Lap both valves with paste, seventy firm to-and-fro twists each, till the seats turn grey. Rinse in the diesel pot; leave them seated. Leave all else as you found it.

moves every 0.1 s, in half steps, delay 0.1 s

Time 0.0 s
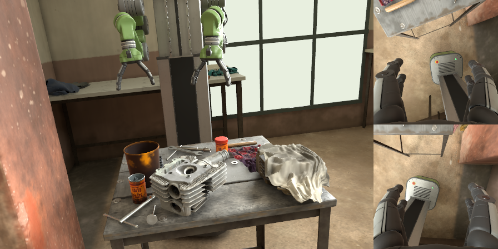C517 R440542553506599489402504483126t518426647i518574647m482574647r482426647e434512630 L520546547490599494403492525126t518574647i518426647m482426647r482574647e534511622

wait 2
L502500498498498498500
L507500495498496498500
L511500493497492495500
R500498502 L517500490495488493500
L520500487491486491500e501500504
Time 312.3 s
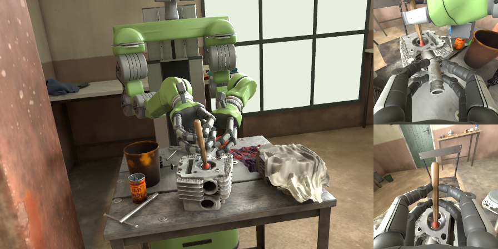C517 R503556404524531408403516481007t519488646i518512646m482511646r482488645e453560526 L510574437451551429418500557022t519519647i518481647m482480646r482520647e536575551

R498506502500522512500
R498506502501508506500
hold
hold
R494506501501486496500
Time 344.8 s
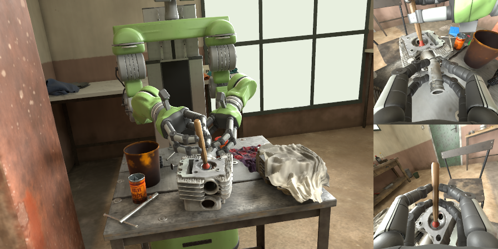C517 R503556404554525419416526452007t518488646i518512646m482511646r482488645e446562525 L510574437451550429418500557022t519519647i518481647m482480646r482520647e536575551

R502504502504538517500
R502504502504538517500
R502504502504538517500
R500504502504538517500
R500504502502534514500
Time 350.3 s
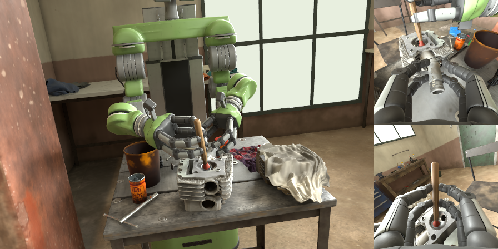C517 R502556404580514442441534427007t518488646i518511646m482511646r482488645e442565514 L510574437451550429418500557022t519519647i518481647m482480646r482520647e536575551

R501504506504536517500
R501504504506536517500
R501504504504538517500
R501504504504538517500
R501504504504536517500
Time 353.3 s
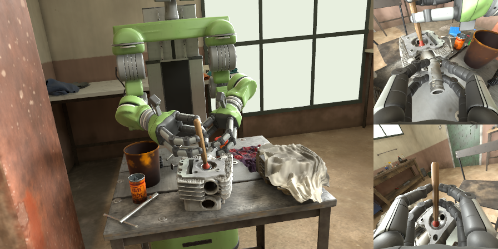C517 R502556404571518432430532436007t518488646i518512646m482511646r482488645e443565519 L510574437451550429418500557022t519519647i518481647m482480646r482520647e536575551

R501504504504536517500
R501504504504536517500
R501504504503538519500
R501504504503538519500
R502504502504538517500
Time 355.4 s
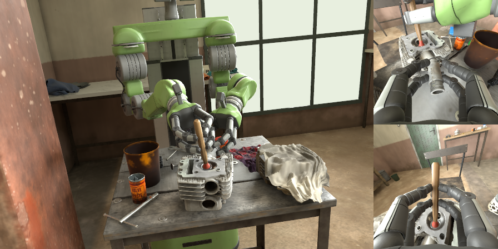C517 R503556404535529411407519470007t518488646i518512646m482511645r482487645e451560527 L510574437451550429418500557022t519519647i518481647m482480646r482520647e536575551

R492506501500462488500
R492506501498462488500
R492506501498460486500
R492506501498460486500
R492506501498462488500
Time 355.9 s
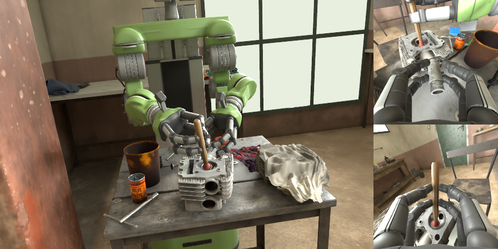C517 R502556404566520428426530441007t518488646i518511646m482511645r482488645e445563523 L510574437451550429418500557022t519519647i518481647m482480646r482520647e536575551

R492506501498462488500
R494506501500460488500
R494506501500466488500
R495504503500492498500
R497504506503518510500
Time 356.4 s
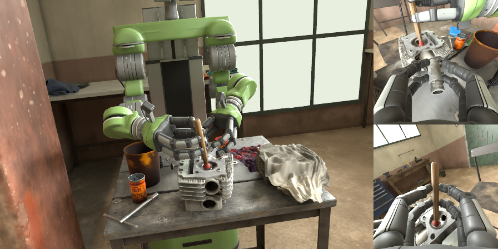C517 R502556403586509450450536421007t518488646i518511646m482511646r482488645e441565511 L510574437451551429418500557022t519519647i518481647m482480646r482520647e536575551

R501502510504532517500
R501504508504536517500
R501504506504536517500
R501504504506536517500
R501504504506538517500
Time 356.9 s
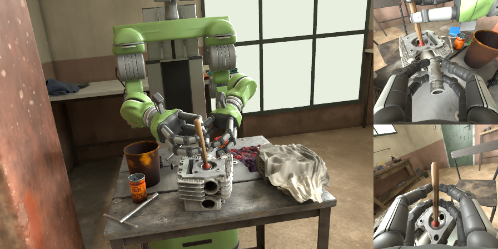C517 R502556404566520427425530441007t518488646i518512646m482511646r482488645e444564521 L510574437451550429418500557022t519519647i518481647m482480646r482520647e536575551

R501504504504538517500
R501504504504536517500
R501504504504536517500
R502504502504538517500
R502504502502538516500
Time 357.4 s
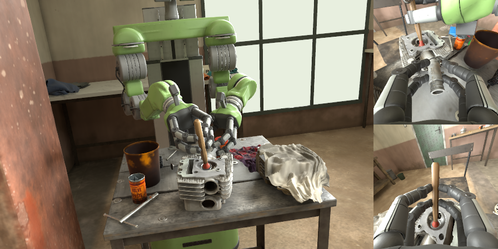C517 R503556404538529412408521467007t518488646i518512646m482511645r482488645e450561527 L510574437451550429418500557022t519519647i518481647m482480646r482520647e536575551

R500504502502538518500
R500504502502534516500
R496506501501508504500
R492506501501480494500
R490506501500466488500
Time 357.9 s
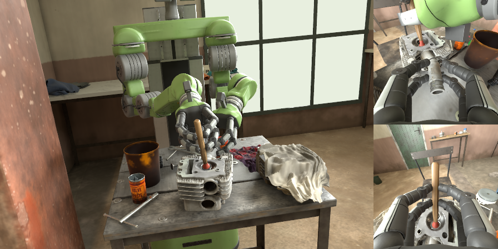C517 R503556404514533407401512489007t518488646i518512646m482511645r482488645e457559525 L510574437451550429418500557022t519519647i518481647m482480646r482520647e536575551

R490506501498464486500
R492506501498462486500 Lm500534485
R492506501498462488500
R492506501498462488500
R492506501498462486500
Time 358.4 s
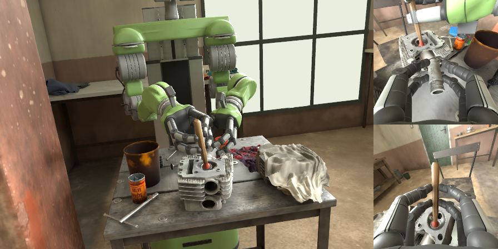C517 R503556404548526416413524458007t518488646i518512646m482511645r482488645e448561526 L510574437451550429418500557022t519519647i518481647m482480646r482520647e536575551

R492506501498462486500
R492506501500462488500
R492506501500460488500
R492506501498460486500
R492506501498462486500
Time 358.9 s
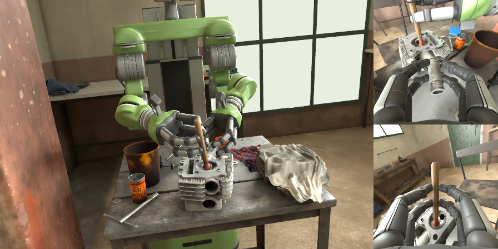C517 R502556404576516437436533431007t518488646i518511646m482511646r482488645e443564518 L510574437451550429418500557022t519519647i518481647m482480646r482520647e536575551

R494506501499466490500
R495504503502492500500
R497504506503518510500
R501502510504532515500
R501504508504536517500
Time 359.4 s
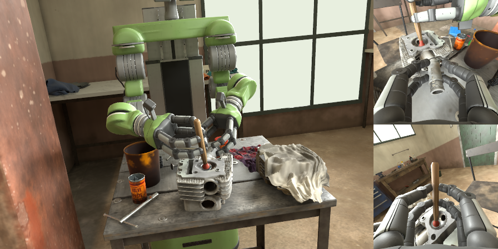C517 R502556404580514442441534427007t518488646i518511646m482511646r482488645e442565513 L510574437451550429418500557022t519519647i518481647m482480646r482520647e536575551

R501504506504536517500
R501504504504538517500
R501504504504538517500
R501504504504536517500
R501504504504536517500
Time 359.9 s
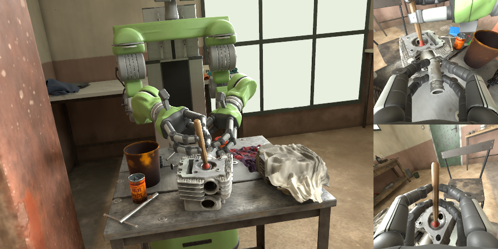C517 R503556404557524421418527449007t518488646i518512646m482511646r482488645e446562525 L510574437451550429418500557022t519519647i518481647m482480646r482520647e536575551

R501504504504538517500
R502504502504538517500
R502504502504538517500
R502506502504538517500 Lm500534484
R500504502502536516500
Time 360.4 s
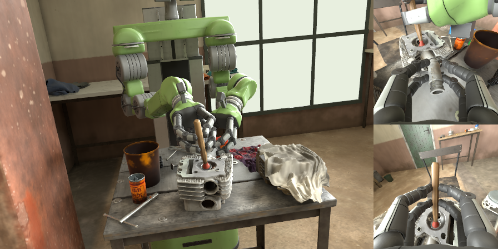C517 R503556404520532407402514484007t518488646i518512646m482511645r482488645e453560526 L510574437451550429418500557022t519519647i518481647m482480646r482520647e536575551

R498504502500524512500
hold
hold
Rm500467480
R496506501502498500500
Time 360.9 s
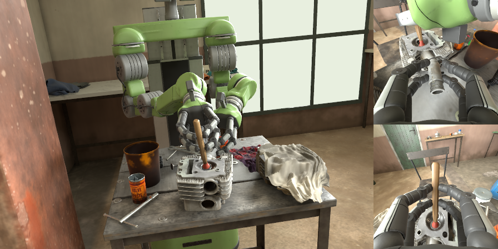C517 R503556404505533406400509497007t518488646i518512646m482511645r482487645e459559524 L510574437451550429418500557022t519519647i518481647m482480646r482520647e536575551

R494506501501484496500
R492506501499470490500
R490506501498464488500
R490506501498462488500
R492506501498462488500
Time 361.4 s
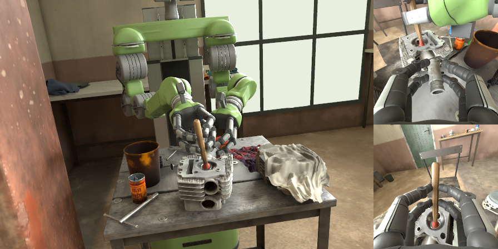C517 R503556404528531409404517476007t518488646i518512646m482511645r482487645e453560526 L510574437451550429418500557022t519519647i518481647m482480646r482520647e536575551

R492506501498462486500
R492506501500462486500
R492506501500462488500
R492506501498462488500
R492506501498462486500
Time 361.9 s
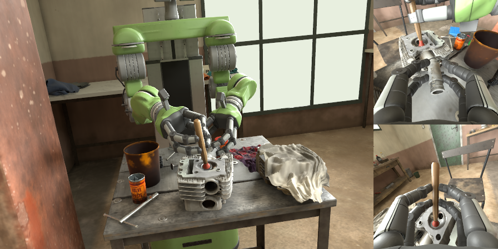C517 R503556404557524422419527449007t518488646i518512646m482511646r482488645e446563524 L510574437451550429418500557022t519519647i518481647m482480646r482520647e536575551

R492506501498462486500
R492506499498460486500
R494506499500460488500
R494506501499466490500
R495504503500492498500
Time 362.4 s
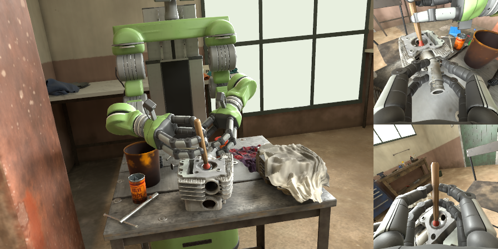C517 R502556404585511448448536423007t518488646i518511646m482511646r482488645e442565513 L510574437451550429418500557022t519519647i518481647m482480646r482520647e536575551

R497504506503520510500m500466478
R501502510504532517500
R501504508504536517500
R501504506504536517500
R501504504504536517500
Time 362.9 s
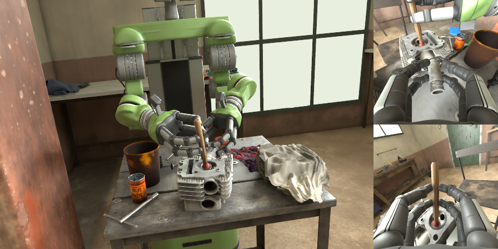C517 R502556404571519432430531436007t518488646i518512646m482511646r482488645e443565519 L510574437451550429418500557022t519519647i518481647m482480646r482520647e536575551

R501504504504538517500
R501504504504538517500
R501504504504536517500
R502504502504536517500
R502504502504538517500
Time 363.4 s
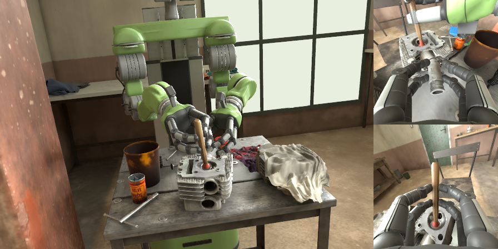C517 R503556404541528413409521464007t518488646i518512646m482511645r482488645e448561526 L510574437451550429418500557022t519519647i518481647m482480646r482520647e536575551

R500504502502540516500
R500506502502538516500
R500504502502532514500
R498506502501508504500
R494506501501480494500
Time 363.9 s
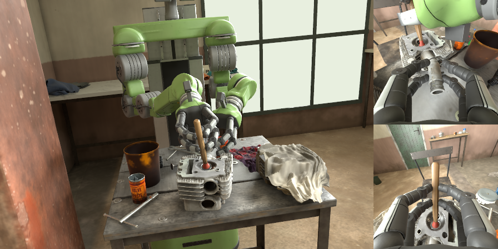C517 R503556404510533406401510493007t518488646i518512646m482511645r482488645e457559525 L510574437451550429418500557022t519519647i518481647m482480646r482520647e536575551

R490506501500466488500
R490506501498464488500
R490506501498464488500
R492506501498462486500
R492506501498462486500
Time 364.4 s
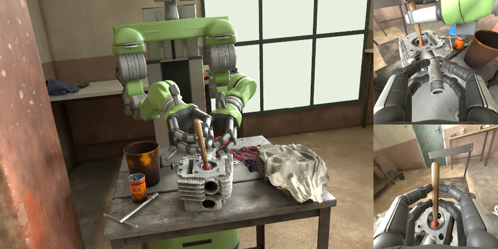C517 R503556404541528413409522464007t518488646i518512646m482511645r482488645e450561527 L510574437451550429418500557022t519519647i518481647m482480646r482520647e536575551

R492506501498462486500
R492506501498462488500
R492506499498460488500
R492506499500460486500
R492506501500462486500
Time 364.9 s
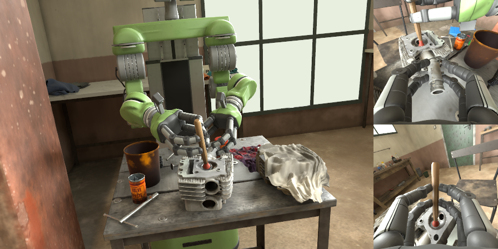C517 R503556404569519430428531438007t518488646i518512646m482511645r482488645e444564521 L510574437451550429418500557022t519519647i518481647m482480646r482520647e536575551

R492506501498462486500
R494506501497466490500
R495504503500492500500
R497504508503518510500
R501502510504532515500
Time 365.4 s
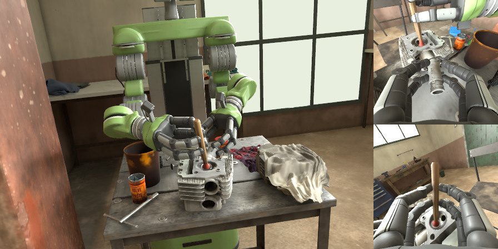C517 R502556403584511447447535423007t518488646i518511646m482511646r482488645e441565511 L510574437451551429418500557022t519519647i518481647m482480646r482520647e536575551

R501504508506536517500
R501504506506536517500
R501504504504536517500
R501504504504538517500
R501504504504538517500
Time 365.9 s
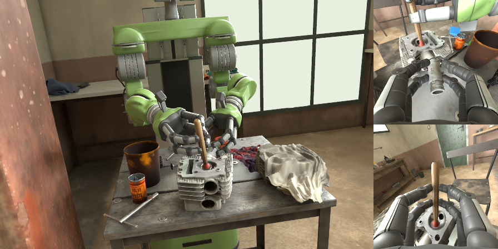C517 R502556404560523423420528446007t518488646i518512646m482511646r482488645e445563523 L510574437451550429418500557022t519519647i518481647m482480646r482520647e536575551

R501504504504536517500
R502504502504536517500
R502504502504538517500
R502504502502538516500
R502504502502538518500
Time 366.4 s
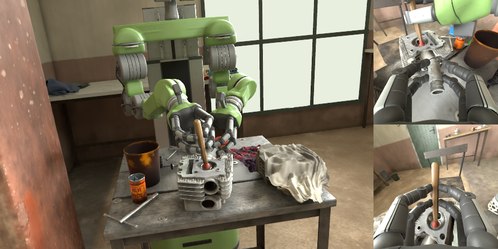C517 R503556404531531410405518474007t518488646i518512646m482511645r482488645e451560527 L510574437451550429418500557022t519519647i518481647m482480646r482520647e536575551

R500504502504536517500
R498504502503524510500
Lm500534485
hold
Rm500467480
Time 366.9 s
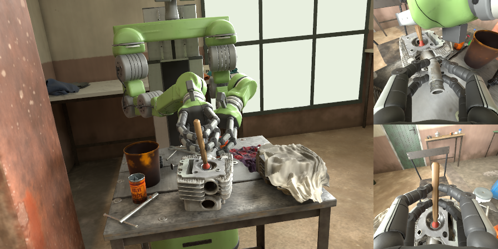C517 R503556404506533406400509497007t518488646i518512646m482511645r482488645e458559524 L510574437451550429418500557022t519519647i518481647m482480646r482520647e536575551

R496506501500498502500
R494506501501484496500
R492506501499470490500
R490506501498464488500
R490506501498464488500
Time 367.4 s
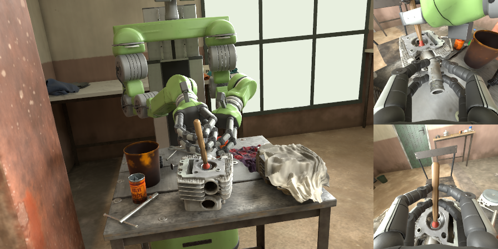C517 R503556404521532408402514483007t518488646i518512646m482511645r482488645e455559526 L510574437451550429418500557022t519519647i518481647m482480646r482520647e536575551

R492506501498462486500 Lm500534484
R492506501498462486500
R490506501498462488500
R492506501498462488500
R492506499498462486500
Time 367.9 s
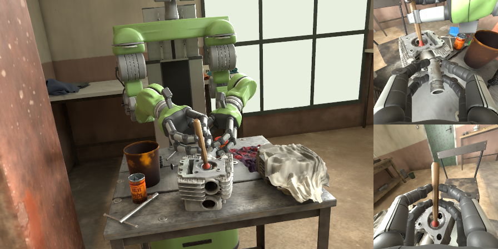C517 R502556404554525420416526452007t518488646i518512646m482511645r482488645e447562526 L510574437451550429418500557022t519519647i518481647m482480646r482520647e536575551

R492506501500460486500
R492506501500460488500
R494506501498460488500
R494506501498462486500
R492506501500466488500
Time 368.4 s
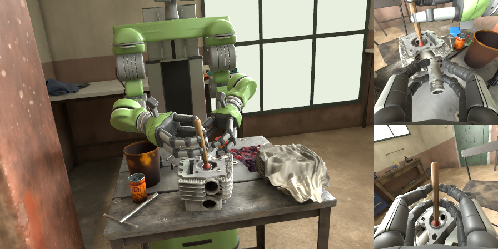C517 R502556404581514443442535426007t518488646i518511646m482511646r482488645e442565516 L510574437451550429418500557022t519519647i518481647m482480646r482520647e536575551

R495504503500492498500
R499504506503520510500m500466478
R501502508504532517500
R501504508504536517500
R501504506504536517500
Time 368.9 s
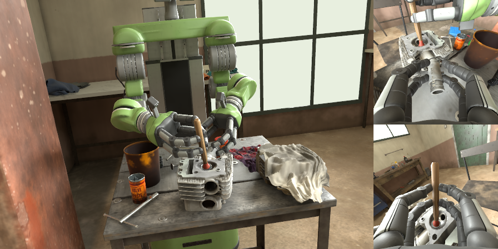C517 R502556404576516437435533431007t518488646i518512646m482511646r482488645e442565516 L510574437451550429418500557022t519519647i518481647m482480646r482520647e536575551

R501504504504536517500
R499504504504536517500
R499504504504538517500
R501504504504538517500
R502504502504538517500
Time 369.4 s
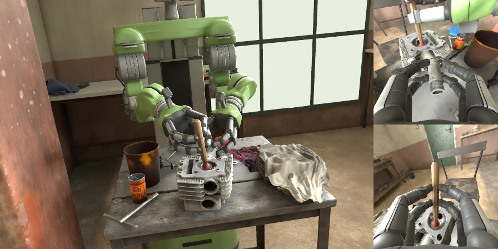C517 R503556404547526416412524458007t518488646i518512646m482511646r482488645e447562526 L510574437451550429418500557022t519519647i518481647m482480646r482520647e536575551

R502504502504538517500
R502504502504538517500
R502506502502538518500
R500504502502532516500
R496504501501508504500
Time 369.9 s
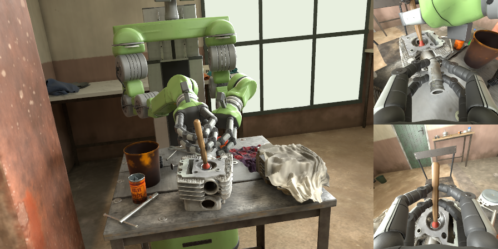C517 R503556404513533406401511490007t518488646i518512646m482511645r482488645e455559526 L510574437451550429418500557022t519519647i518481647m482480646r482520647e536575551

R492506501499480494500
R490506501498466488500
R490506501498464486500m499467480
R492506501498462488500
R492506501498462488500
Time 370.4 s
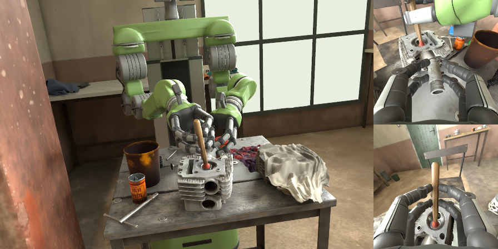C517 R503556404531530410405519473007t518488646i518512646m482511645r482488645e451560527 L510574437451550429418500557022t519519647i518481647m482480646r482520647e536575551

R492506501500462486500
R492506501500462486500
R492506499498462488500
R492506499498462488500 Lm500534485
R492506501498460486500
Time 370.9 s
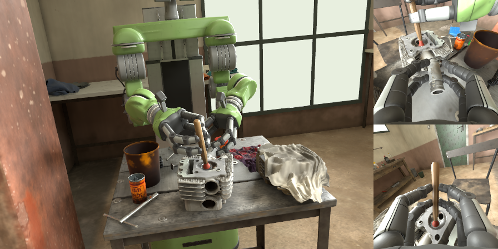C517 R503556404566521428425530441007t518488646i518512646m482511646r482488645e445563523 L510574437451550429418500557022t519519647i518481647m482480646r482520647e536575551

R492506501498460486500
R492506501498462488500
R494506501499466490500
R495504503500492498500
R497504506503520510500m499466478
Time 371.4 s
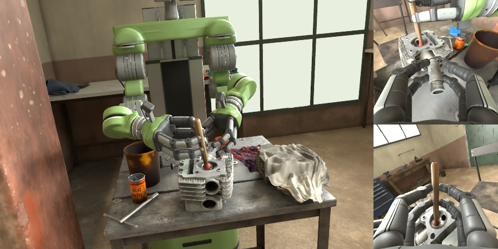C517 R502556403586510451451536421007t518488646i518512646m482511646r482488645e441564511 L510574437451550429418500557022t519519647i518481647m482480646r482520647e536575551

R501502508504532517500
R501504508504536517500
R501504506504536517500
R501504504504536517500
R501504504504538517500
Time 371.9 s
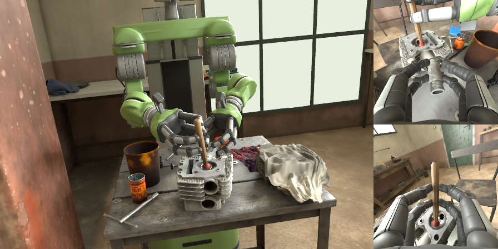C517 R502556404568520430428530438007t518488646i518512646m482511646r482488645e444564521 L510574437451550429418500557022t519519647i518481647m482480647r482520647e536575551

R501504504504538517500
R501504504504538517500 Lm500534484
R502504502504538517500
R502504502504538517500
R500504502502538516500
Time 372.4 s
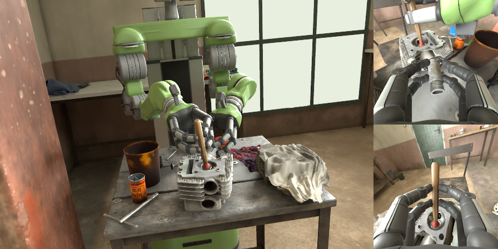C517 R503556404534530411406519471007t518488646i518512646m482511645r482488645e450561527 L510574437451550429418500557022t519519647i518481647m482480646r482520647e536575551

R500506502502538516500
R500504502504534517500
R500504502503522510500
hold
hold
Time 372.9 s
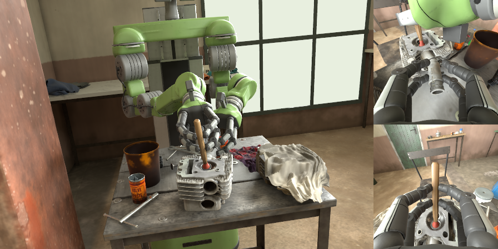C517 R503556404506533406400509497007t518488646i518512646m482511645r482488645e458559524 L510574437451550429418500557022t519519647i518481647m482480646r482520647e536575551

hold
R494506501501486496500
R492506501499470490500
R490506501498464488500
R490506501498462486500
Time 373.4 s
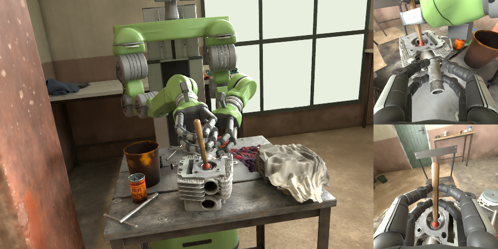C517 R503556404520532407402514483007t518488646i518512646m482511645r482488645e455559526 L510574437451550429418500557022t519519647i518481647m482480646r482520647e536575551

R490506501498462486500t500524487i499465478m499467480
R490506501498462488500
R492506501498462488500
R492506499498462486500
R492506499500462486500
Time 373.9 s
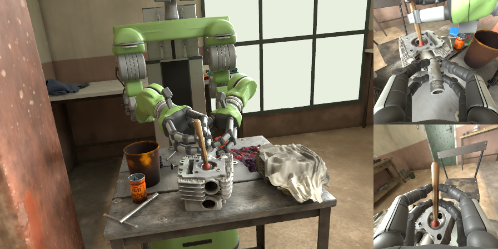C517 R503556404554525420416526452007t518488646i518512646m482511645r482488645e447562526 L510574437451550429418500557022t519519647i518481647m482480646r482520647e536575551

R492506501498462488500
R492506501498460488500
R492506501498460486500
R492506501498462486500
R494506501499466490500
